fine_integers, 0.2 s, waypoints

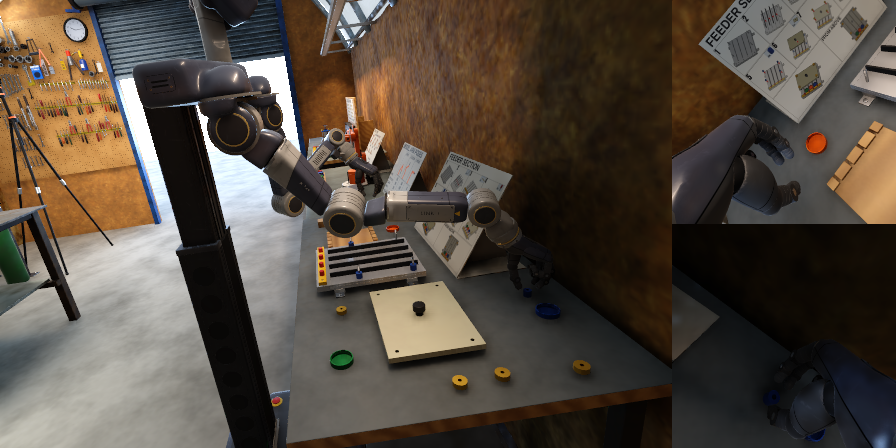R 686 -257 35, -1 0 -100, 100 0 -1, 27, tips 15 26 124, 24 68 125, 6 68 126, -9 40 66, -21 39 59. L 404 349 143, 0 0 -100, -94 34 0, 27, tips 15 -26 124, 24 -68 126, 6 -68 125, -10 -41 66, -21 -39 59. Base. Camera 254 -1033 519, 1 94 -33, 99 -5 -14
68606,-25677,3534,-22178,-22223,119,2726,1483,2567,12443,2386,6801,12517,615,6784,12586,-948,4013,6556,-2090,3904,5912,40359,34862,14268,17970,-25746,-61,2683,1467,-2587,12421,2403,-6773,12576,644,-6767,12500,-1018,-4052,6634,-2114,-3932,5948,0,0,0

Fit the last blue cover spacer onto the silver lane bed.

68564,-25651,2123,-22189,-22220,103,2760,1488,2585,12441,2384,6806,12515,613,6789,12583,-956,4003,6508,-2113,3950,5884,40363,34866,14272,17974,-25753,-58,2668,1456,-2616,12415,2405,-6768,12578,642,-6809,12490,-1025,-4044,6553,-2116,-3942,5900,13,0,0
